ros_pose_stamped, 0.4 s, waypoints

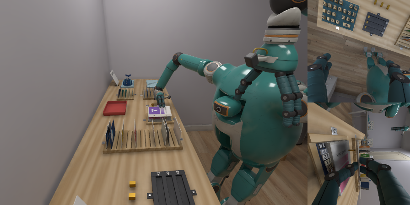R 288 -434 78, 25 95 -20, 5 20 98, 0, tips 0 -7 145, 12 7 146, -12 6 146. L 328 292 407, 0 0 -100, 0 -100 0, 126, tips 0 75 145, 12 -74 147, -12 -74 147. Base. Camera 707 560 580, -31 -86 -40, -94 34 0
right_pose: {position: {x: 0.2877, y: -0.4335, z: 0.0785}, orientation: {x: 0.097, y: 0.770, z: 0.625, w: 0.084}}
right_gripper: {position: 0.0000}
right_thumb: {thumb_x: 0.0000, thumb_y: -0.0071, thumb_z: 0.1446}
right_index: {index_x: 0.0115, index_y: 0.0067, index_z: 0.1462}
right_middle: {middle_x: -0.0115, middle_y: 0.0065, middle_z: 0.1462}
left_pose: {position: {x: 0.3279, y: 0.2920, z: 0.4066}, orientation: {x: -1.000, y: 0.000, z: 0.000, w: 0.000}}
left_gripper: {position: 0.1261}
left_thumb: {thumb_x: 0.0000, thumb_y: 0.0751, thumb_z: 0.1454}
left_index: {index_x: 0.0115, index_y: -0.0741, index_z: 0.1465}
left_middle: {middle_x: -0.0115, middle_y: -0.0741, middle_z: 0.1465}
base: {forward: 0.0000, left: 0.0000, turn_left: 0.000}

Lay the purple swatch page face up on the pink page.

right_pose: {position: {x: 0.2877, y: -0.4335, z: 0.0632}, orientation: {x: 0.097, y: 0.770, z: 0.625, w: 0.084}}
right_thumb: {thumb_x: 0.0000, thumb_y: 0.0067, thumb_z: 0.1375}
right_index: {index_x: 0.0115, index_y: -0.0049, index_z: 0.1409}
right_middle: {middle_x: -0.0115, middle_y: -0.0051, middle_z: 0.1409}
base: {forward: 0.0000, left: -0.0002, turn_left: 0.000}
